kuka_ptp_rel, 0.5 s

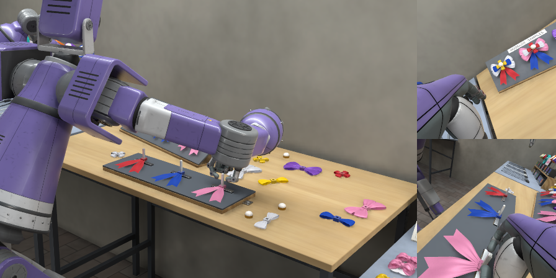R joints 86 67 -62 93 116 -82 -67, 422 -280 41, -22 1 -98, 0 100 0, 14, tips 17 27 106, 17 67 108, 6 43 74, -10 40 66. L joints 27 72 43 129 80 -99 26, 388 381 249, 0 0 -100, -100 0 0, 96, tips 15 12 123, 21 -106 124, 4 -106 125, -13 -107 122. Torso joints 367. Base. Camera -835 -1191 690, 75 58 -32, 62 -79 3

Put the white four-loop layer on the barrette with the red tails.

R: PTP_REL {A1 1.90, A2 0.76, A3 1.67, A4 1.39, A5 0.94, A6 -2.53, A7 2.47}
